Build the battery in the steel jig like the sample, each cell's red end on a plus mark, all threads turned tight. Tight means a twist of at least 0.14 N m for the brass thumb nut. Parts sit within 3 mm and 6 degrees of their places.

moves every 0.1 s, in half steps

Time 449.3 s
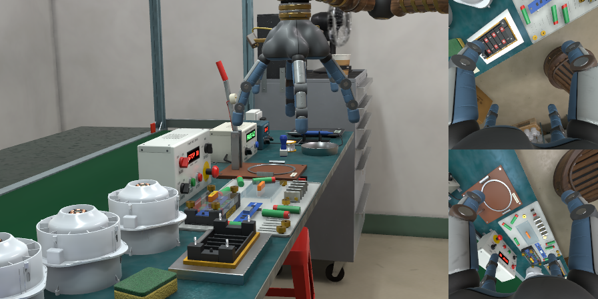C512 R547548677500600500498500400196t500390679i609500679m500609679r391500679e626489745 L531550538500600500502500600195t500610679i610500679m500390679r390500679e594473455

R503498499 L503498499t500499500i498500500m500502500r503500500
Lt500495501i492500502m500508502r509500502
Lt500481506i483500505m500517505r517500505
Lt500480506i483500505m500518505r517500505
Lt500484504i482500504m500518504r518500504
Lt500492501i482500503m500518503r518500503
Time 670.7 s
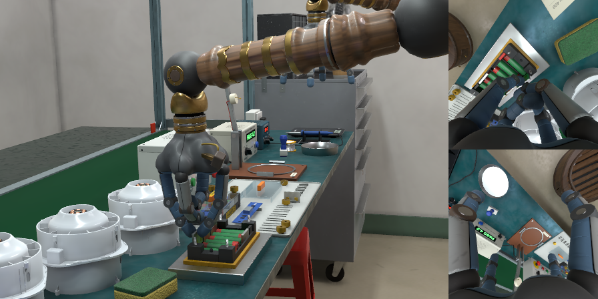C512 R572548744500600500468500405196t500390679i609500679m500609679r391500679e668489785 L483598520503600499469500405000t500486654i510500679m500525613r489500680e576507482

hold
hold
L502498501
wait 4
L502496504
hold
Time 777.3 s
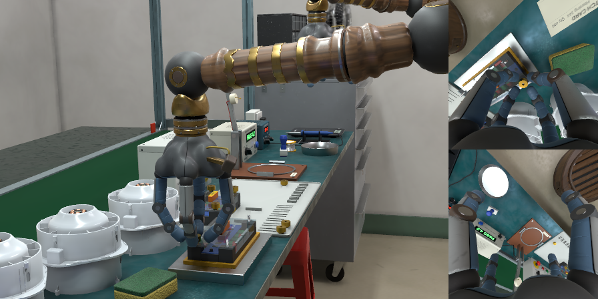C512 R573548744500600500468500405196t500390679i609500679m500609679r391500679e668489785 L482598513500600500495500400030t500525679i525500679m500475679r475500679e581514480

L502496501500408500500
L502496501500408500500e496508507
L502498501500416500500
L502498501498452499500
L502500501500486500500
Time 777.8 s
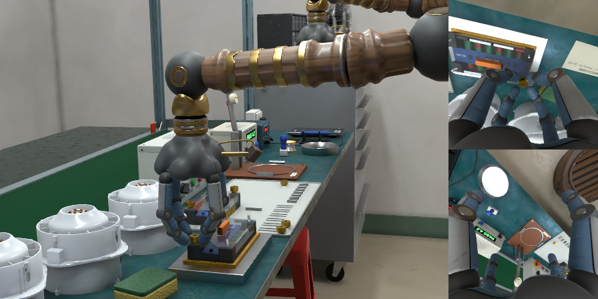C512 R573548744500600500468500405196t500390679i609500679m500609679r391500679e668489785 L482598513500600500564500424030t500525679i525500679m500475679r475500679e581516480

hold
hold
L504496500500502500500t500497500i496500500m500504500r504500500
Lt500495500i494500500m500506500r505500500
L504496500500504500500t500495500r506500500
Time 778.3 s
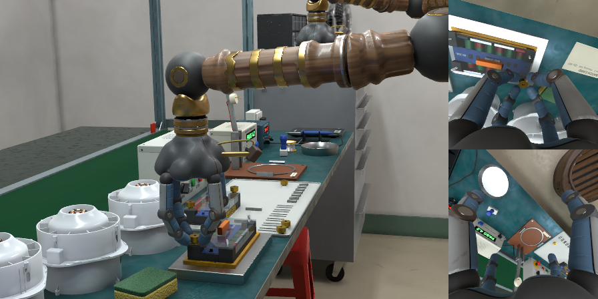C512 R573548744500600500468500405196t500390679i609500679m500609679r391500679e668489785 L482598513500600500565500424025t500522679i522500679m500478679r478500679e581516480

L502496501500510500500t500495500i494500500m500506500r506500500
L502498501500522500500t500495500i494500500m500506500r506500500
L502498501500534500500t500495500i496500499m500501499r501500499
L502498501500548500500t500497498i494500496m500506496r506499496
L502500501500554500500t500494495i489501493m501512493r512499493e492492505
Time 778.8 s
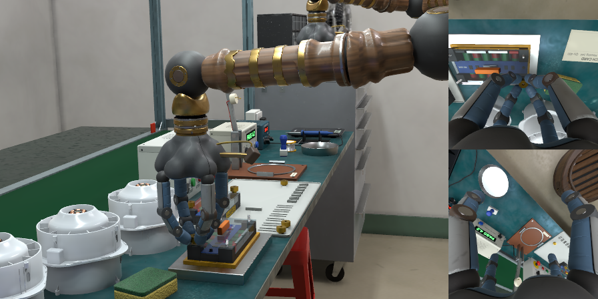C512 R573548744500600500468500405196t500390679i609500679m500609679r391500679e668489785 L482598513500600500542500409017t500517680i517500680m499481680r480501680e581516480

L502498501499536502500t500492494i487501492m501516491r517498491
Lm502514492r515498492
L503496499500502500500m502513493r514497493
Li488502493
hold
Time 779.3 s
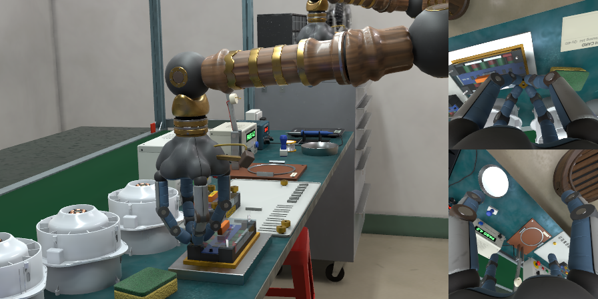C512 R573548744500600500468500405196t500390679i609500679m500609679r391500679e668489785 L482598513500600500526500404014t500517678i516499678m499483679r482502679e581515480

L502496501500506500500r514496492
L502496501500540500500
L503496499500572500500e493488503
L504496500500554500500i488504493m504513493r513494493
L503496502500520500500i488507494m507513493
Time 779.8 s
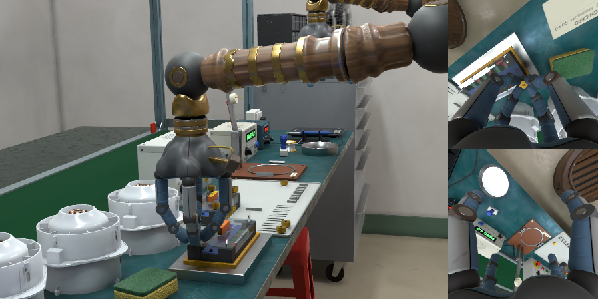C512 R572548744500600500468500405196t500390679i609500679m500609679r391500679e668489785 L482598513500600500491500400014t500517678i516496678m496483678r483504678e581513480

Li489508494r513491493
hold
Li489510494m509513493r513490493
hold
L503496499499520502500
L503496499500558500500t499492496i488510493m510513493r513489493
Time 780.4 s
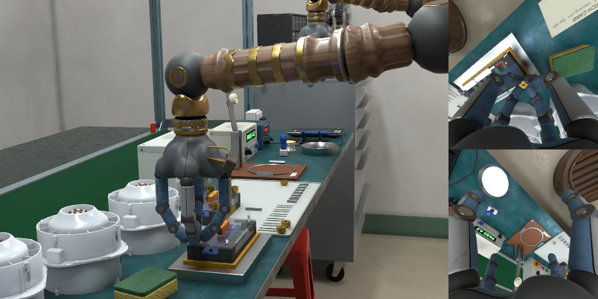C512 R572548744500600500468500405196t500390679i609500679m500609679r391500679e668489785 L482598513500600500487500401014t500517678i516498678m496483678r483503678e581513479

L503496499500572500500e493488503
L503496502500542500500
L503496502500512500500
Lt499493496i486503492m511514492
Lt499493496i486499493r512494494
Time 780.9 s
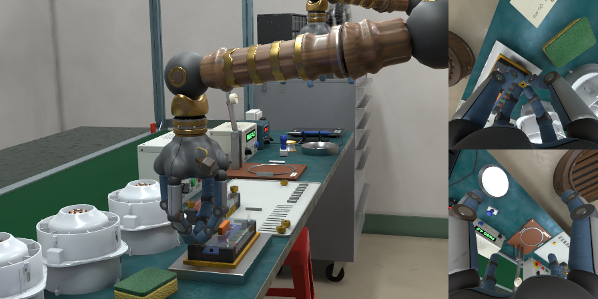C512 R572548744500600500468500405196t500390679i609500679m500609679r391500679e668489785 L482598513500600500452500412015t500517678i517506678m497483679r484496678e580511479

Lt499492496i487497493m510513493r510501495
L506496499500522500500t499492496i487496493r509502495
L506496499500560500500t499492496i486496493r509503495
L503498499500568500500
L502498501500538500500t499492495i487498493m502512493r512501493e491494506
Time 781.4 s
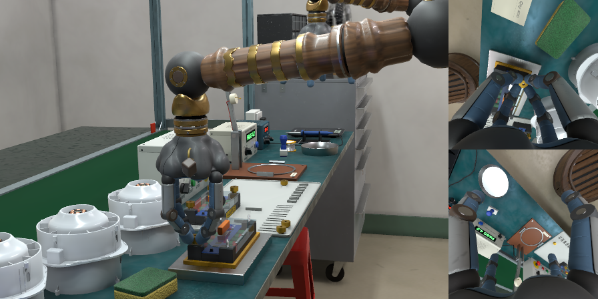C512 R573548744500600500468500405196t500390679i609500679m500609679r391500679e668489785 L482598513500600500426500433014t500517678i517502679m503483679r483499679e580511479

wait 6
Lt499492496i487499493m502513494r513500494
L502498501
hold
hold
Lt500496498i493499496m501507496r507500496
Lt500499500i499500500m500501500r501500500
Lt500501500i501500500m500499500r499500500
Lt500502500i501500500m500498500r498500500
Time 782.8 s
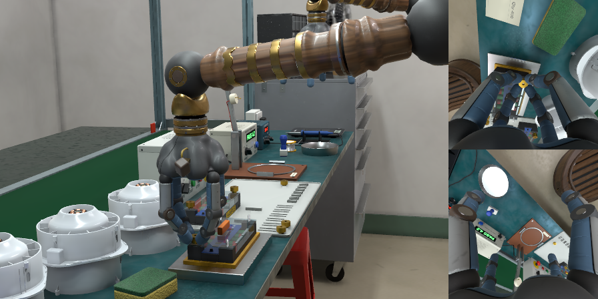C512 R573548744500600500468500405196t500390679i609500679m500609679r391500679e668489785 L482598513500600500423500436017t500518679i518501679m501482680r482500679e580510479

Lt500502499i502500499m500498499r498500499
Lt500503499i502500499m500497499r497500499
Lt500506500i508500500m500493500r494500500
Li507499500m499494500
Lt500503501i505499501
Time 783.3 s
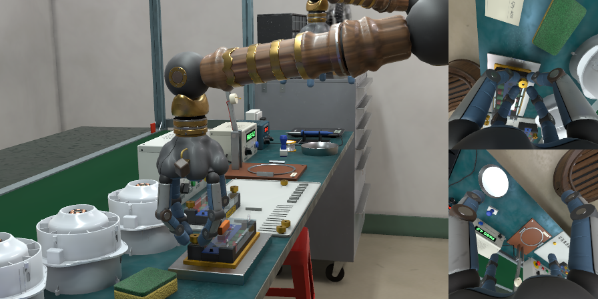C512 R572548744500600500468500405196t500390679i609500679m500609679r391500679e668489785 L482598513500600500423500436029t500524678i524501679m501476679r476500679e580510479

hold
L502490501r499500500
L502476501
L509466515500492500500
L521462546500474500500
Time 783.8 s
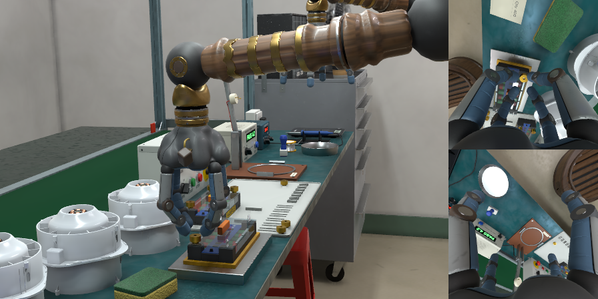C512 R572548744500600500468500405196t500390679i609500679m500609679r391500679e668489785 L483594514500600500425500434031t500525679i526500679m500474679r474500679e580508479

L528468575500458500500e491494506
L536482593500448500500e488500511
L537494602500444500500e484510518
L539498603500442500500e481518523
L539500603501440498500e478520527
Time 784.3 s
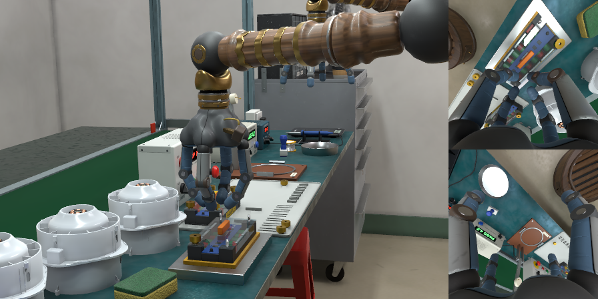C512 R573548744500600500468500405196t500390679i609500679m500609679r391500679e668489785 L493590542500600499470499405031t500525679i526500679m500474679r474500679e578509481

L539500603501440498500e476522530
L539498603501442498500e473524535
L540498601501442498500t500501500e471524538
L539498603500442500500e471526543
L537498602500442500500e466524550
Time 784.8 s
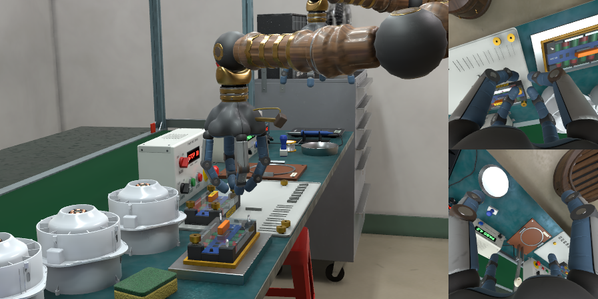C512 R573548744500600500468500405196t500390679i609500679m500609679r391500679e668489785 L503590571500600499527499404032t500526679i526500679m500474679r474500679e571516490

L537498602503440499500e467526552
L540500601503440499500e468530558
L540498601500442500500e468530562
L539498600500442500500e466528569
L539500600500442500500e469530572
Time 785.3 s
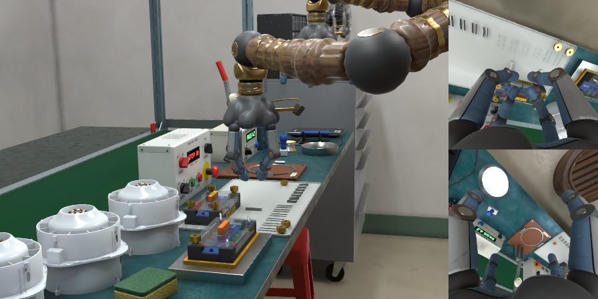C512 R573548744500600500468500405196t500390679i609500679m500609679r391500679e668489785 L513590600500600499575500434032t500526679i526500679m500474679r474500679e562523506

L540500601502442501500e471530576
L539498600502442501500e474530578
L539498600503442499500e475528584
L539500600501440498500e478526588
L539500600500440500500e481524590
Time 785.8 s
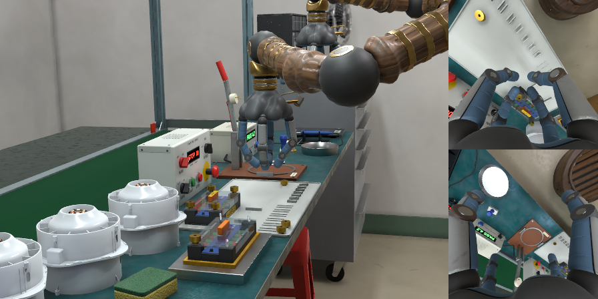C512 R573548744500600500468500405196t500390679i609500679m500609679r391500679e668489785 L523590626501600500598499479032t500526679i526500679m500474679r474500679e555530528

L539498600502442501500e485522592
L539498600502442501500e489522592
L540502598502442501500e494522596
L540508598502442501500e501524595
L534524588502442501500e508528588
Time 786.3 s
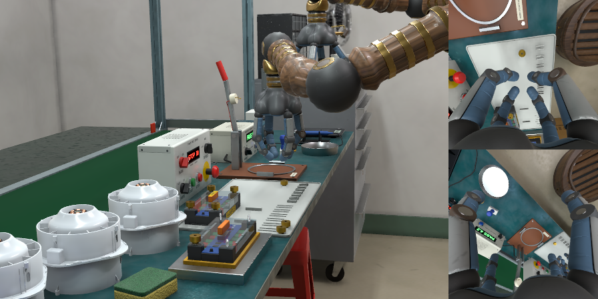C512 R573548744500600500468500405196t500390679i609500679m500609679r391500679e668489785 L534591657501600499591500541032t500526679i526500679m500474679r474500679e553536554

L527550569502446501500e517538567
L519562545502454501500e522540544
L510556518502468501500
L502540501502482501500
L499520497
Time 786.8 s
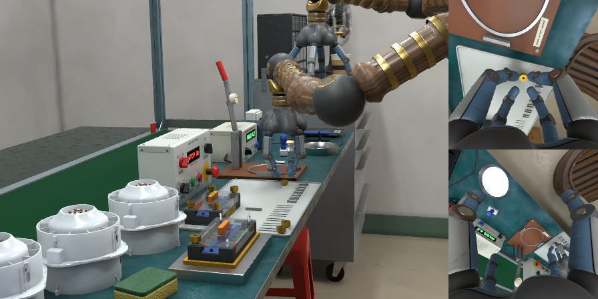C512 R573548744500600500468500405196t500390679i609500679m500609679r391500679e668489785 L537605666501600499574500568032t500526679i526500679m500474679r474500679e557546565

L499506497
L502500497502500501500
hold
hold
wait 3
L500500496
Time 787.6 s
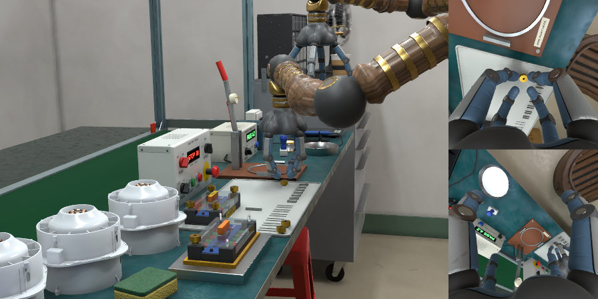C512 R573548744500600500468500405196t500390679i609500679m500609679r391500679e668489785 L537605666500600500574500568032t500526679i526500679m500474679r474500679e558546564

hold
hold
hold
L503508499
L503516502
L503520502
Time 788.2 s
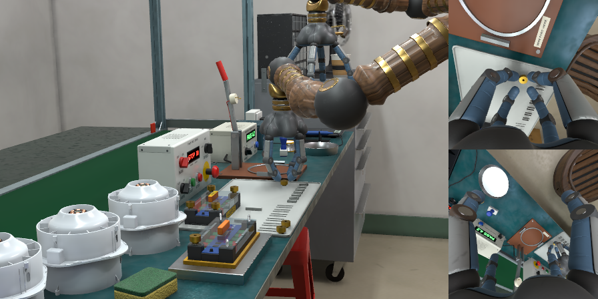C512 R573548744500600500468500405196t500390679i609500679m500609679r391500679e668489785 L538608666501600500574500568032t500526679i526500679m500474679r474500679e558547564

L501518498
L501512498
L501506498
hold
hold
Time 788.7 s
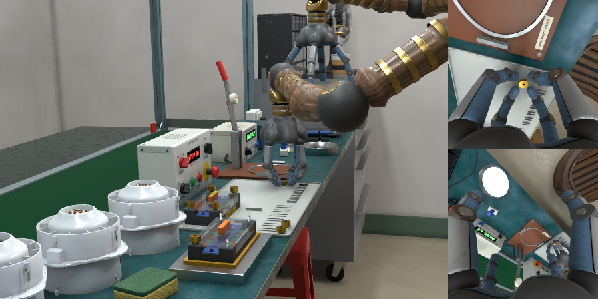C512 R573548744500600500468500405196t500390679i609500679m500609679r391500679e668489785 L538611667500600500574500568032t500526679i526500679m500474679r474500679e559549564

hold
Lt500495500i493500499m500505500r505500500
Lt500489500i489500499m500511500r511500500
Lt500498499i495500498m500504499r504500499
Lt500495497i491500496m500509496r509500496
Lt500492495i487500493m500513493r513500493
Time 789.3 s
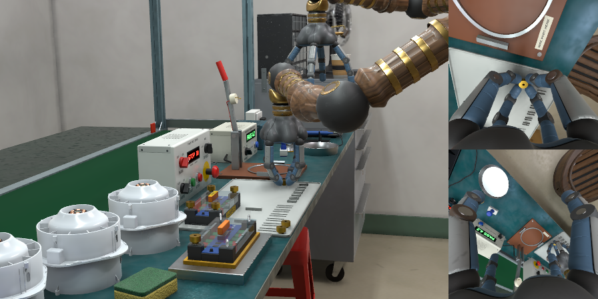C512 R573548744500600500468500405196t500390679i609500679m500609679r391500679e668489785 L538611667500600500574500568018t500519677i518500678m500482678r481500678e559549564

Lt500490496i486500493r514500493
Lt500492497i487500494
Lm500512494
hold
Lr513499493
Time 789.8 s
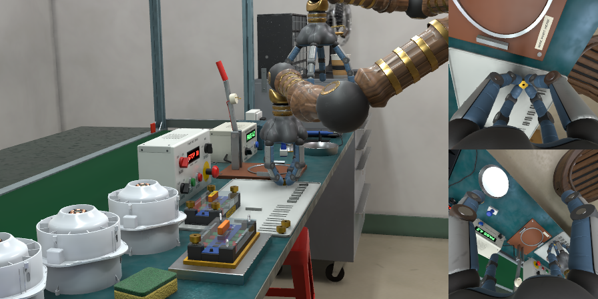C512 R573548744500600500468500405196t500390679i609500679m500609679r391500679e668489785 L538611667500600500574500568015t500518678i517499678m499483678r482501678e559549564

hold
L502492497
L502482497e491486504
L500466496500498500500
L498448492500492500500
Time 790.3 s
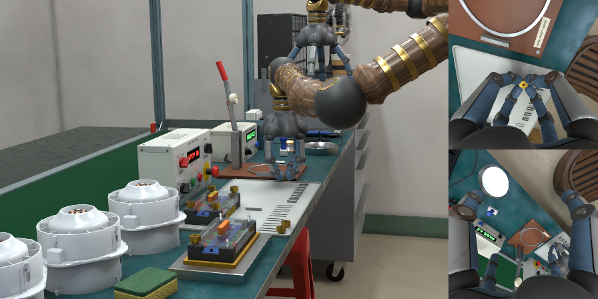C512 R573548744500600500468500405196t500390679i609500679m500609679r391500679e668489785 L538607666500600500573500568015t500518678i517499678m499483678r482501678e558547564

L498444489500490500500i488502494m502511494r513497493
L499456487500492500500
L499474490500494500500
hold
hold
L501498498
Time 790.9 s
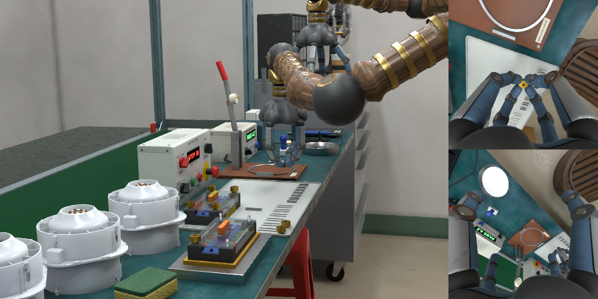C512 R573548744500600500468500405196t500390679i609500679m500609679r391500679e668489785 L537598664500600500568500573016t500518678i517500678m500483678r482500678e557545563

hold
L500492493500498500500e489484498
L498480485500494500500e480466487
L492470464500488500500e483468470
L483466437500480500500e486466444
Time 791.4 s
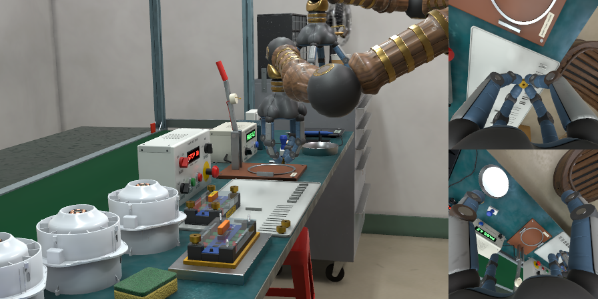C512 R573548744500600500468500405196t500390679i609500679m500609679r391500679e668489785 L536593659500600500563500578016t500518678i517500678m500483678r482500678e554540559

L479472413500476500500e490468423
L476486400500474500500e502488414
L475496397501472498500e517508416
L474498396499472497500e524512421
L474498396498474499500e527512423
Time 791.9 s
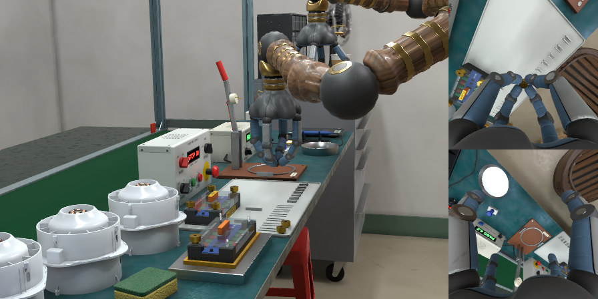C512 R573548744500600500468500405196t500390679i609500679m500609679r391500679e668489785 L529590634500600501543500590016t500518678i517500678m500483678r482500678e557538534

L474500396498474499500e530512427
L474498396498472499500e531508428
L474498396498472499500e534506431
L474500396500474500500e536506435
L474500396499474502500e537504438
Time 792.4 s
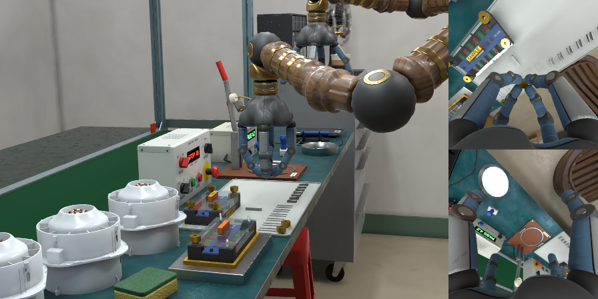C512 R573548744500600500468500405196t500390679i609500679m500609679r391500679e668489785 L521590602500600501516499599016t500518678i517500678m500483678r482500678e567541513

L474498396497472501500e536502443
L474498399498472499500e536502447
L474498399500474500500e536502450
L474498396500474500500e537500452
L474498396498472499500e534496458
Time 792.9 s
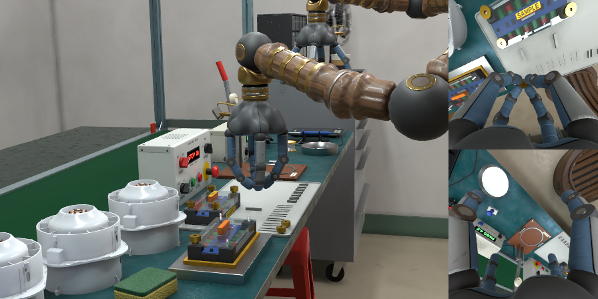C512 R573548744500600500468500405196t500390679i609500679m500609679r391500679e668489785 L513590573500600501489499599016t500518678i517500678m500483678r482500678e579542497

L475500397497472501500e532494461
L474500399499474502500e531496465
L474498399500474500500e529496469
L474498399498472499500e525494471
L474498399497472501500t499492496i487501493m502510495r512498494e523492474
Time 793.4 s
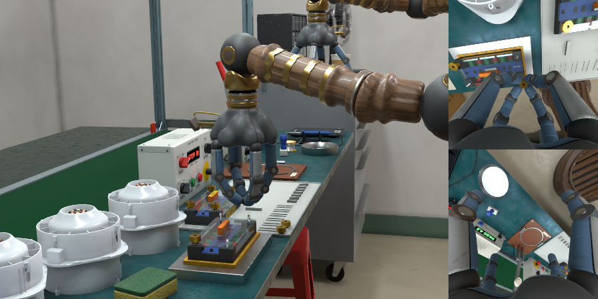C512 R573548744500600500468500405196t500390679i609500679m500609679r391500679e668489785 L506591544501600500463500593016t500518678i517500678m500483678r482500678e589541486

L475496397499474502500e522490476
L475496397499474502500e518488478
L476498400499474502500e512488481
L475498401499474502500e510488485
L477502412497476501500e504488490
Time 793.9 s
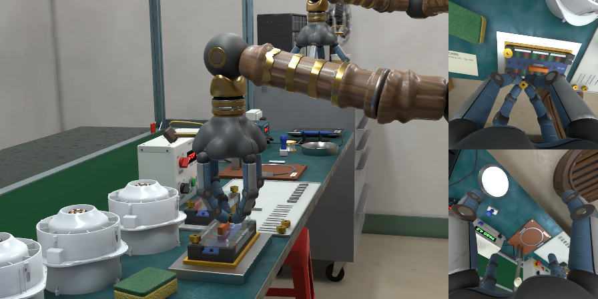C512 R573548744500600500468500405196t500390679i609500679m500609679r391500679e668489785 L498591516500600501441500580016t500518678i517500678m501482678r482499678e594538480

L483506430497482501500e502492494
L490508456499488502500e501498498
L497508482t499492496m501511494
L501508498
hold
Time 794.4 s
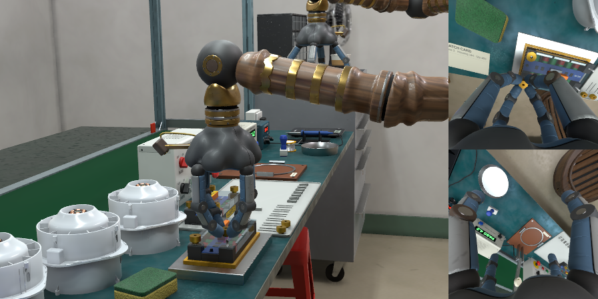C512 R573548744500600500468500405196t500390679i609500679m500609679r391500679e668489785 L496593508500600500435500576015t500517678i517500678m500482678r482499678e596537479

hold
L503498502
hold
hold
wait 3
L502496504
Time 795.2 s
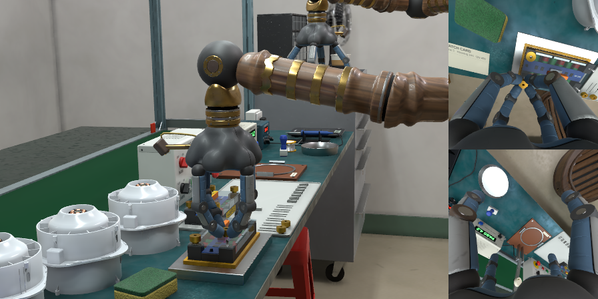C512 R573548744500600500468500405196t500390679i609500679m500609679r391500679e668489785 L496594508500600500435500576015t500517678i517500678m500482678r482499678e596538479

hold
hold
hold
L502502501500490500500
L503506502500480500500
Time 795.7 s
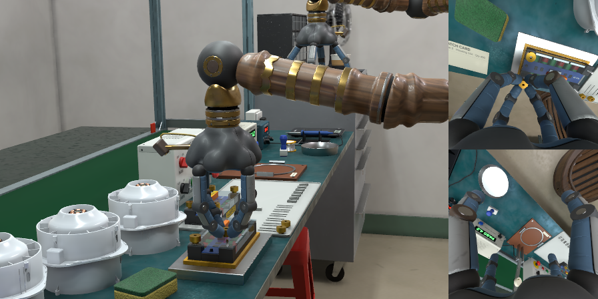C512 R573548744500600500468500405196t500390679i609500679m500609679r391500679e668489785 L496594508500600500432500574015t500517678i517500678m500482678r482499678e596538479

L502506501500478500500t499493496i487500492m500511494r512499494
L502504501500478500500
L503500499500478500500e495504504
L504500498500480500500
L503498499500488500500
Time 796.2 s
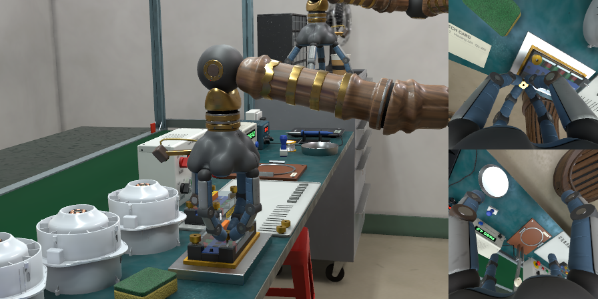C512 R573548744500600500468500405196t500390679i609500679m500609679r391500679e668489785 L496595508500600500418500557015t500517678i516499677m499482678r481500679e596541480

L503500502
hold
L502502501
L502506501t499493496i488502494m503512494r513498493
L503508499
